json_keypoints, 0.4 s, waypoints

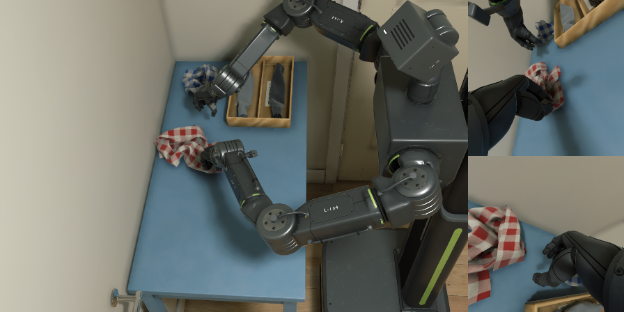R 618 -280 862, 0 0 -100, 86 -51 0, 39, tips 13 13 104, 17 65 105, 3 65 105, -10 66 102, -23 68 92. L 564 -69 842, 12 7 -99, -49 87 0, 0, tips 13 -39 102, 18 -47 105, 3 -46 105, -10 -42 103, -23 -44 92. Base. Camera 339 872 2154, 11 -60 -79, -99 -8 -8
{"right": {"points": [617.8, -280.1, 982.1, 592.1, -265.0, 862.1, 643.3, -295.2, 862.1], "thumb": [12.6, 13.5, 104.4], "index": [17.4, 65.4, 105.0], "middle": [3.4, 65.5, 104.9], "ring": [-10.5, 66.0, 102.4], "little": [-22.8, 67.8, 92.0]}, "left": {"points": [550.3, -77.7, 960.8, 559.6, -60.6, 841.9, 569.4, -78.0, 841.9], "thumb": [13.4, -38.8, 102.0], "index": [18.3, -47.4, 105.2], "middle": [3.1, -46.0, 104.6], "ring": [-10.4, -42.2, 102.6], "little": [-22.9, -43.8, 92.2]}, "base": [0.0, 0.0, 0.000]}

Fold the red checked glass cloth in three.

{"right": {"points": [610.8, -265.1, 977.8, 586.8, -254.4, 857.9, 634.2, -275.3, 857.7], "thumb": [12.6, 21.5, 103.5], "index": [17.4, 60.8, 105.0], "middle": [3.4, 64.5, 104.9], "ring": [-10.5, 65.0, 102.4], "little": [-22.8, 65.6, 92.0]}, "left": {"points": [550.5, -78.0, 961.2, 560.5, -60.7, 842.5, 570.4, -78.1, 842.5], "thumb": [13.4, -41.0, 100.9], "index": [17.7, -41.9, 103.3], "middle": [3.3, -44.5, 103.7], "ring": [-10.4, -42.1, 102.5], "little": [-22.8, -43.7, 92.2]}}
